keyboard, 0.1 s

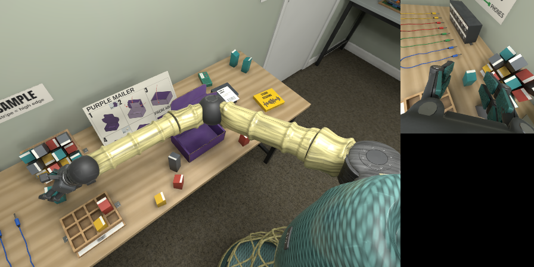R -501 833 316, -75 67 0, 0 0 100, 66. Base. Camera 1053, 3 83 56, 100 -4 0

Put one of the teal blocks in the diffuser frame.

> a10 r2 w7 q4
